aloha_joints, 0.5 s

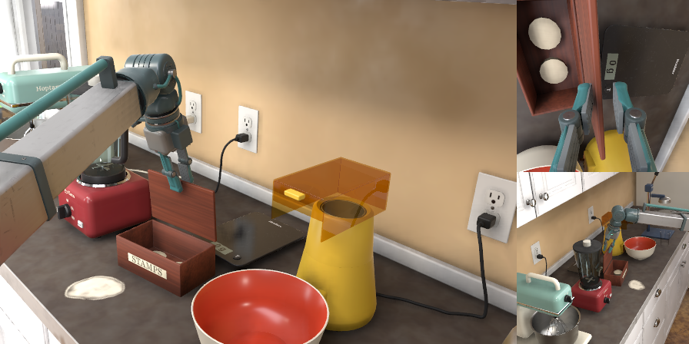R joints -30 102 226 226 -6 -86 -69, 887 462 186, 30 5 -95, 94 15 30, 20. Torso joints 631. Camera 340 -292 555, 67 66 -35, 71 -70 4
[-0.530, 1.788, 0.226, 0.226, -0.110, -1.500, -1.210, 0.21, 0.631]

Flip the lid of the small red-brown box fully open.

[-0.511, 1.783, 0.252, 0.252, -0.062, -1.619, -1.231, 0.21, 0.631]
